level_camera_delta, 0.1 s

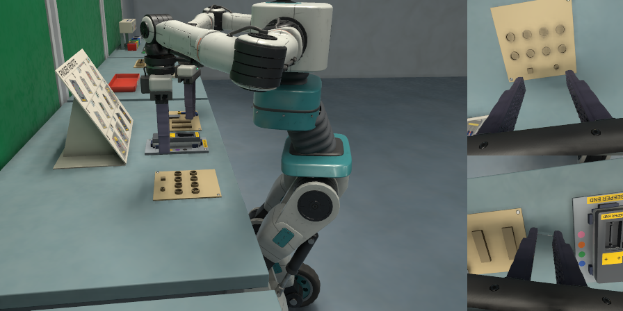R -137 379 1315, 0 100 1, -13 1 -99, 24. L -158 334 913, 0 100 0, 14 0 -99, 64. Base. Camera 1252, 1 37 93, 100 -2 0

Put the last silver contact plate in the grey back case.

R504496451499507500498 L500500500500500500500 B500500500
